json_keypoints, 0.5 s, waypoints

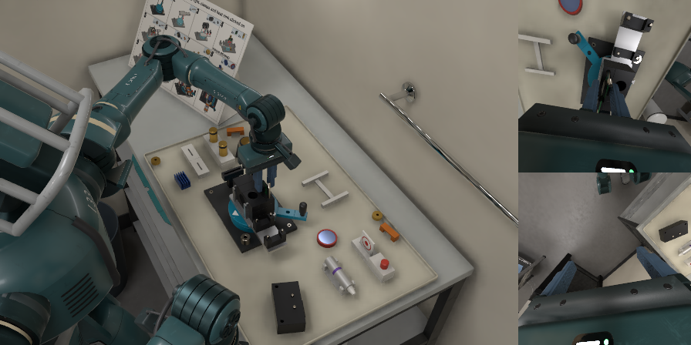R 371 -189 1168, 0 0 -100, 0 100 0, 110. L 375 365 985, 0 -1 -100, -82 -58 1, 21. Base. Camera 469 -504 1935, -8 69 -72, 99 12 0
{"right": {"points": [371.2, -188.9, 1287.7, 371.2, -253.8, 1167.7, 371.2, -123.8, 1167.7]}, "left": {"points": [375.5, 365.7, 1105.1, 358.2, 353.2, 985.2, 391.6, 376.8, 985.0]}, "base": [0.0, 0.0, 0.000]}

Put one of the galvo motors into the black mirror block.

{"right": {"points": [371.2, -189.0, 1287.6, 371.2, -253.9, 1167.6, 371.2, -123.9, 1167.7]}, "left": {"points": [353.2, 396.9, 1165.8, 339.3, 380.8, 1045.9, 366.9, 411.6, 1045.7]}, "base": [-0.1, -0.1, 0.000]}
